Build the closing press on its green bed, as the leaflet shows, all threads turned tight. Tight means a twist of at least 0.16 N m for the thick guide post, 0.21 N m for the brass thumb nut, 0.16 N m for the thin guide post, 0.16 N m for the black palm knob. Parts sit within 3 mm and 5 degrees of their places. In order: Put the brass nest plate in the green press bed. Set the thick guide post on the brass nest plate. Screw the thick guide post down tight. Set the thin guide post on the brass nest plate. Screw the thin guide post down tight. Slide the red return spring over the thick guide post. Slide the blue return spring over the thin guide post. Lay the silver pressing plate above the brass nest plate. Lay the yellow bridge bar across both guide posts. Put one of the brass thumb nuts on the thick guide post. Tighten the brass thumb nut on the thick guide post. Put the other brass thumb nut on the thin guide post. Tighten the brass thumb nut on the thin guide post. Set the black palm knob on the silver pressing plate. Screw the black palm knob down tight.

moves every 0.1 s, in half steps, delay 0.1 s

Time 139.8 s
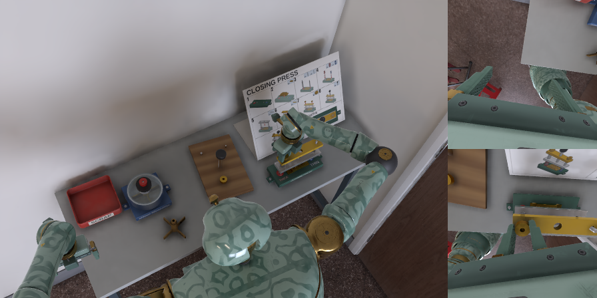C558 R566856464500600500570500571035e629798427 L405834359500600501591500542110e413751292

hold
R499498497500492500500
R499498497500450500500
R501500498500406500500
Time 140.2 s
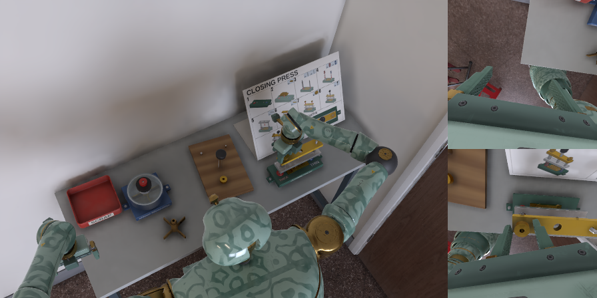C558 R566856464500600500568500573041e629798427 L405834359500600501591500542110e413751292

R500500500500388500500
R500498500500384500500
R501498498500384500500
R501498498500384500500e497488501
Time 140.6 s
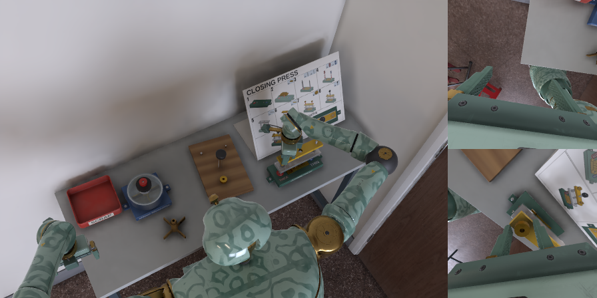C558 R566856464500600500496500600041e629797427 L405834359500600501591500542110e413751292

R500498500500384500500
R500500500500384500500
R500500500500384500500
R500500500500384500500e500490500
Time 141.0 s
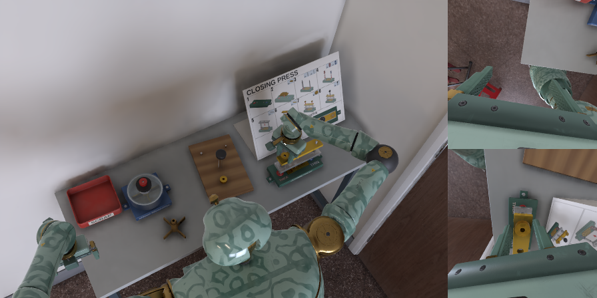C558 R567856464501600500420501560041e628795427 L405834359500600501591500542110e413751292

R501500498500384500500
R501498498500386500500
R500498500500386500500
R500498500500384500500e497488501
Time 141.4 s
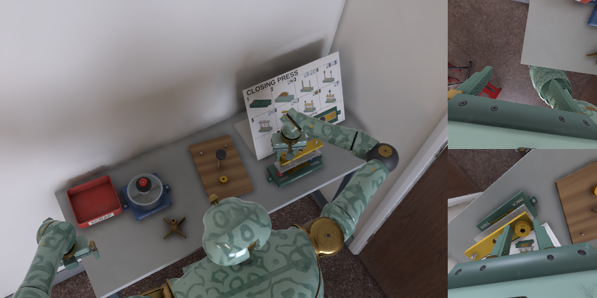C558 R567856464501600500403501477041e628793427 L405834359500600500591500542110e413751292

R501500498500384500500
R501500498499384502500
R500500500499384502500
R500498500500384500500
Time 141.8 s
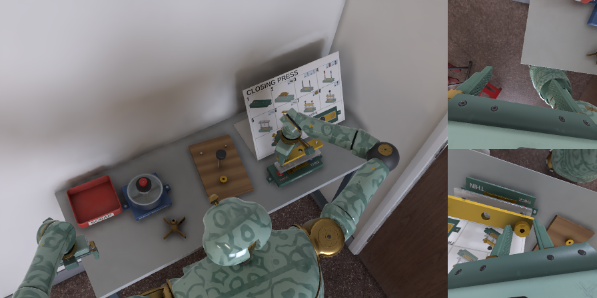C558 R567856464501600500457500410041e628792427 L405834359500600501591500542110e413751292

R500498500500384500500e497488501
R500498500500384500500
R501500498500384500500
R501500498500384500500
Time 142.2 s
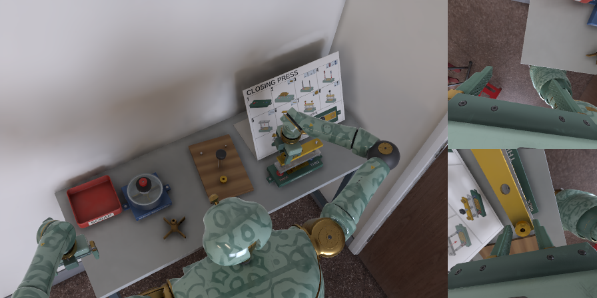C558 R566856464501600500543500410041e628790427 L405834359500600500591500542110e412750293

R500498500500386500500e498488499 Le502500501
R500498500500386500500
R500498500500384500500
R500500500500392500500
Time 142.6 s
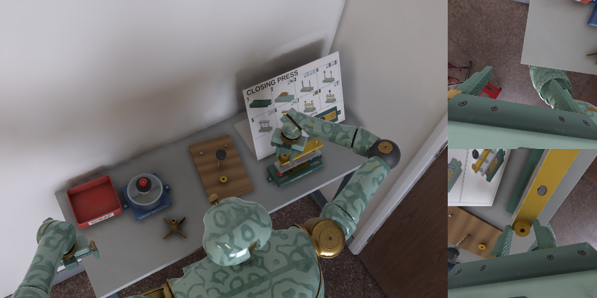C558 R567856464501600500597499475041e627788426 L405834359500600500591500542110e413750293

R501500498500434500500
R501500498500476500500
hold
hold
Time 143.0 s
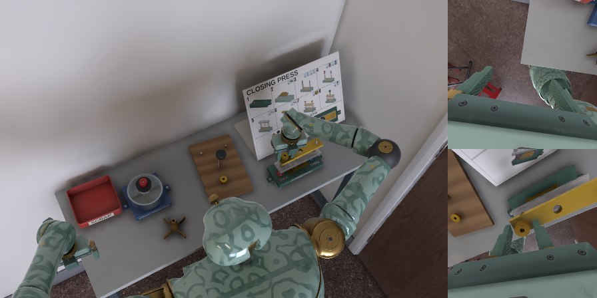C558 R567856464500600500596499527041e627787426 L405834359500600501591500542110e413750293

R500498500498502499460
hold
hold
hold
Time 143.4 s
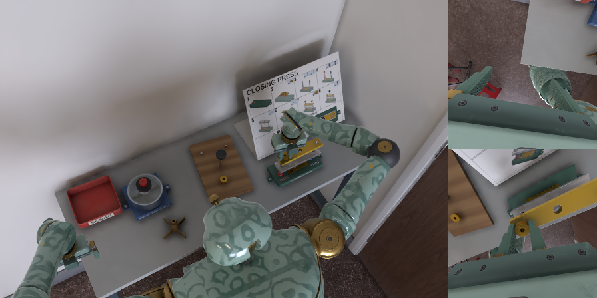C558 R566856464501600500596499527025e627787427 L405834359500600500591500542110e413750293

R501500498502508501500
R501500498502548501500
R501500498500594500500e497502501
R501500498500612500500
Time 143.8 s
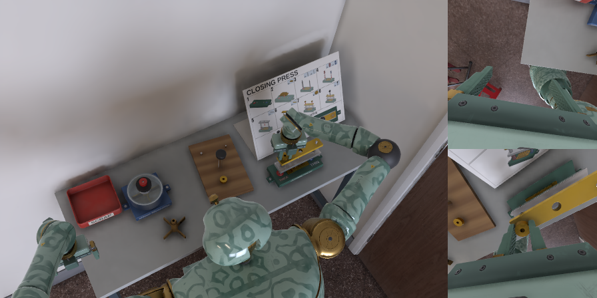C558 R566856464501600500600499501025e627788426 L405834359500600501591500542110e413750293

R501500498500616500500
R503500499500616500500
R503500499500616500500
R501500498500616500500
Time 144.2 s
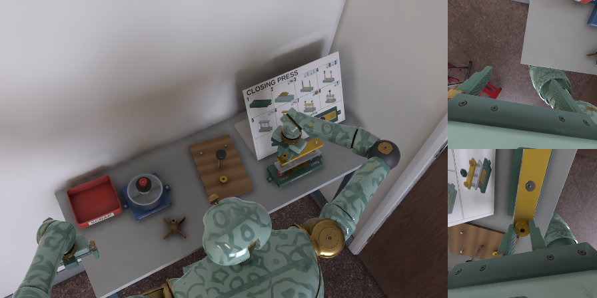C558 R567856464501600500573499431025e628789426 L405834359500600501591500542110e413750292

R500500500501616498500e499502502
R500500500501616498500
R501500498500616500500
R503500499500616500500
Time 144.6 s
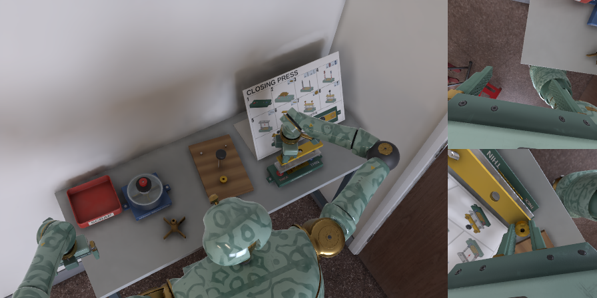C558 R566856464501600500482500402025e628791426 L405834359500600501591500542110e413750293

R503500499501616498500
R501500498501616498500e499502502
R500500500500616500500
R500500500500616500500
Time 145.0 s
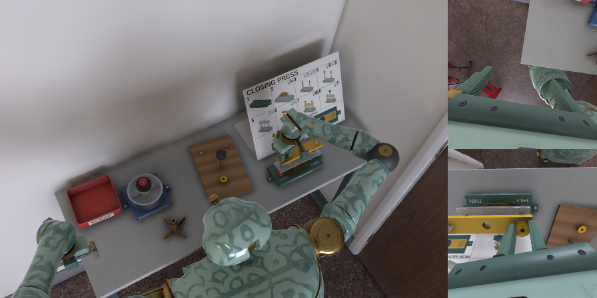C558 R566856464501600500412501452025e628793427 L405834359500600501591500542110e413750292

R503500499500618500500
R503500499501618498500
R502500501499616497500
R502500501500616500500e496502503
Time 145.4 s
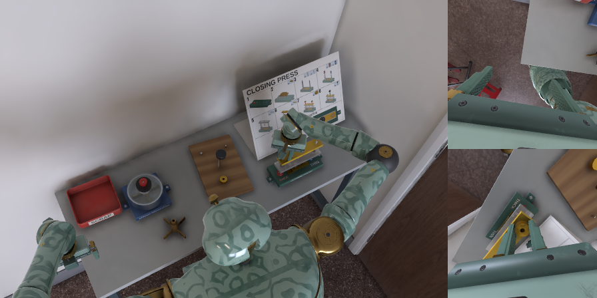C558 R566856464501600500404501528025e628795426 L405834359500600501591500542110e413750292

R503500499501616498500
R503500499499616497500
R503500499500616500500
R503500499500616500500
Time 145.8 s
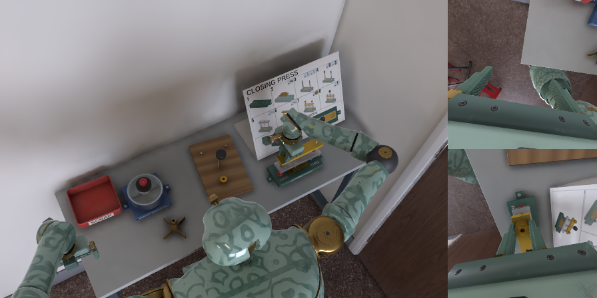C558 R566856464500600500471500596025e629797426 L405834359500600500591500542110e413750293

R503500499498616499500
R503500499500616500500e496502503
R503500499501608498500
R503500499498568499500
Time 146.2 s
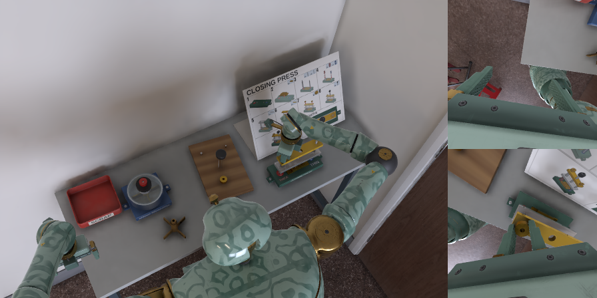C558 R566856464500600500547500588025e629798426 L405834359500600501591500542110e413750292

hold
hold
hold
R501500498500500500515
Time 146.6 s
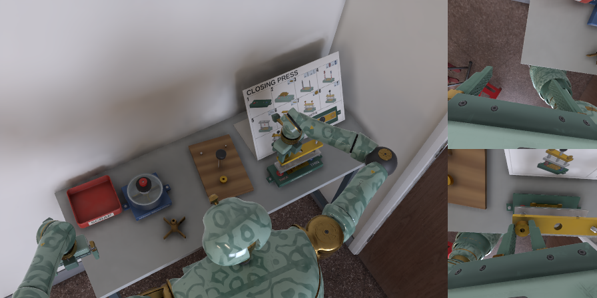C558 R566856464500600500571500571025e629798426 L405834359500600501591500542110e413750292

hold
hold
hold
R500500500500474500500
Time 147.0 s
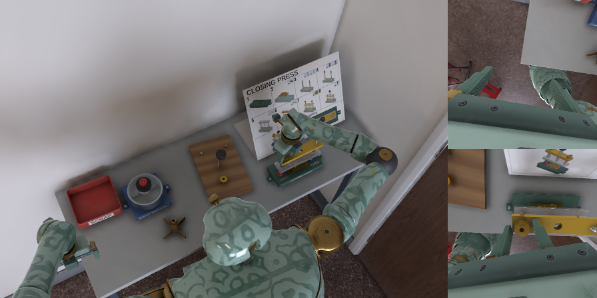C558 R567857464500600500571500570040e629798426 L405834359500600500591500542110e413750293

R500500500500430500500
R500498500500400500500
R500498500500390500500
R501498498500388500500e497486501
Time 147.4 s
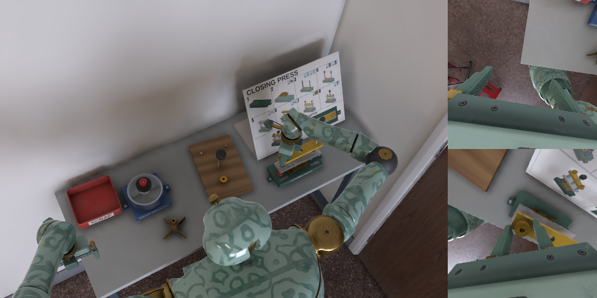C558 R567857464500600500512500599040e629797427 L405834359500600500591500542110e413750292

R501500498500388500500
R500498500500390500500
R500500500500390500500
R500500500500390500500
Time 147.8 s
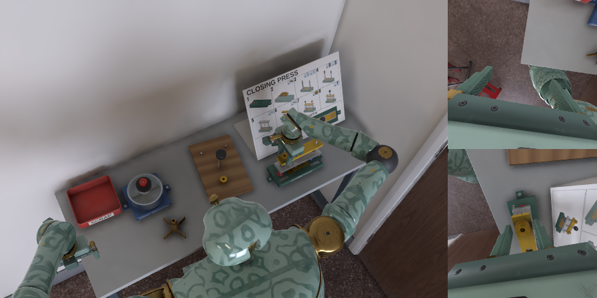C558 R567857464501600499434501575040e628795427 L405834359500600500591500542110e413750293

R501500498500390500500
R501498498500390500500e500490500
R500498500500390500500
R500498500500390500500
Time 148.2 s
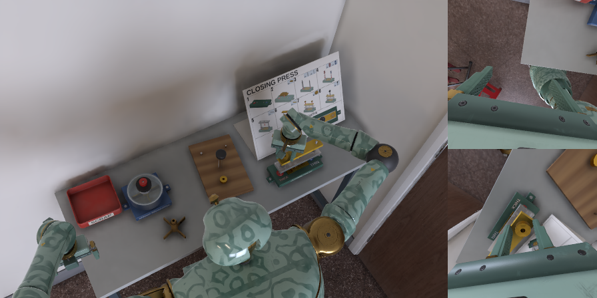C558 R567857464501600500401501511040e628794427 L405834359500600501591500542110e413750293

R500498500499388502500
R501500498499388502500e501488498
R501500498500390500500
R500498500500390500500
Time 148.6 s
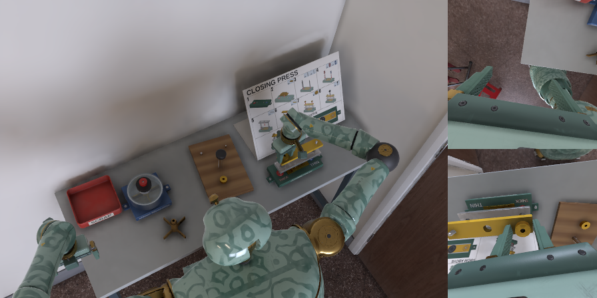C558 R567857464501600500434501425040e628792427 L405834359500600501591500542110e413750292

R500498500500390500500
R500500500500390500500
R501500498499390502500
R500498500499390502500e500488500
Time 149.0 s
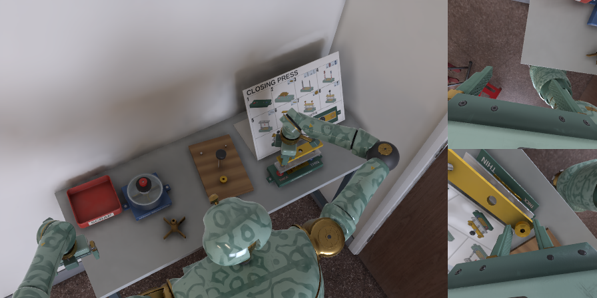C558 R567857464501600500502500400040e628791427 L405834359500600500591500542110e413750293

R500498500500390500500
R500498500500390500500
R501500498500390500500
R501500498500388500500
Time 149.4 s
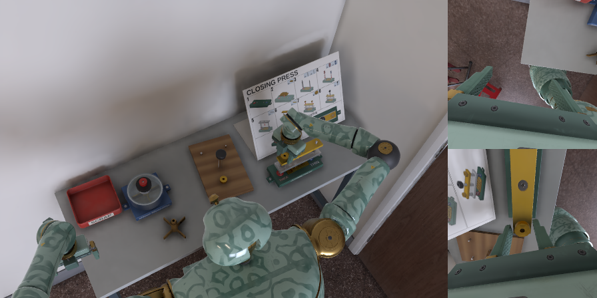C558 R567856464501600500576499435040e627789426 L405834359500600500591500542110e413750293

R500498500500388500500e496488500
R500498500500416500500
R501500498500460500500
hold
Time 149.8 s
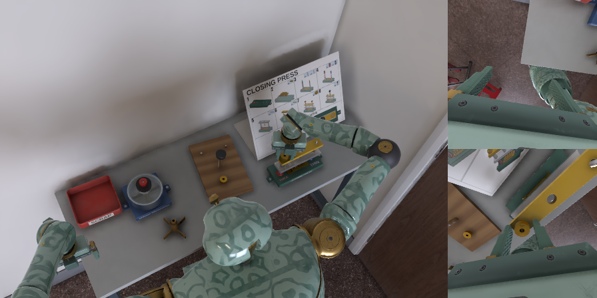C558 R567857464501600500600499500040e627787426 L405834359500600500591500542110e412750293

hold
R500498500500502500460
hold
hold
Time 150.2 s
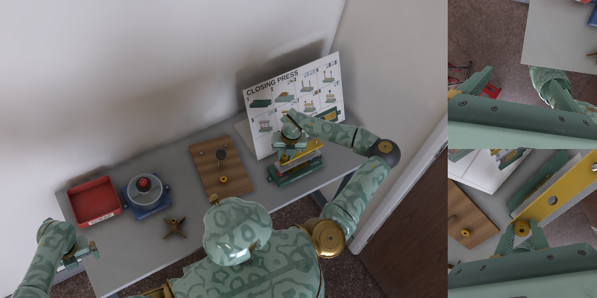C558 R566856464501600500600499500025e627787426 L405834359500600500591500542110e412750293

hold
R501500498500508500500
R501500498500546500500
R501500498500588500500
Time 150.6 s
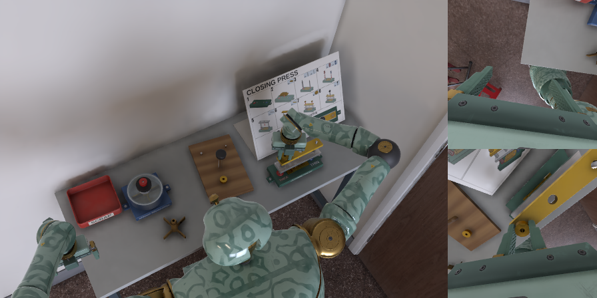C558 R566856464501600500599499485025e627788426 L405834359500600500591500542110e412750293

R501500498500608500500
R501500498500610500500
R501500498500610500500
R501500498500610500500e499502502
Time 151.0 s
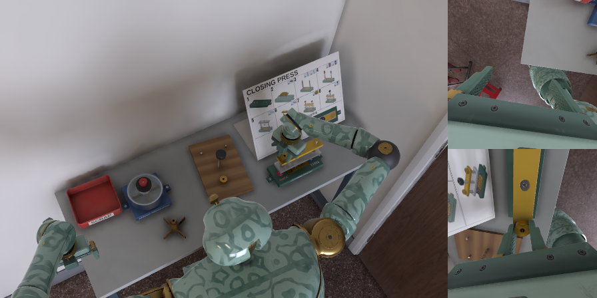C558 R566857464501600500555500417025e628790426 L405834359500600500591500542110e412750293

R500500500500610500500
R500500500500610500500
R501500498500612500500
R501500498500612500500
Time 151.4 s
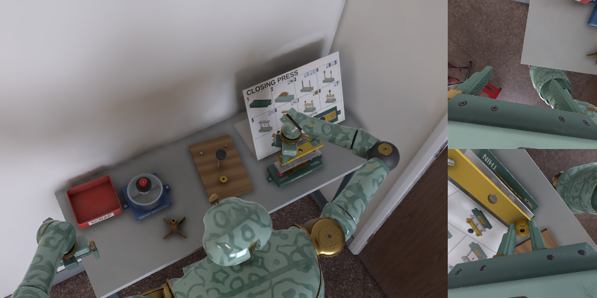C558 R566857464501600500485500401025e628791427 L405834359500600501591500542110e412750293

R500500500500610500500
R500500500500610500500e499502502
R500500500500610500500
R500500500501610498500
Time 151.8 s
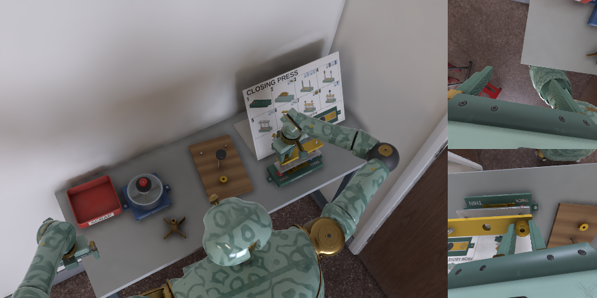C558 R566857464501600500411500455025e628793427 L405834359500600501591500542110e413750293

R502500501501610498500
R502500501500612500500
R502500501501612498500
R502500501501610498500e499502502
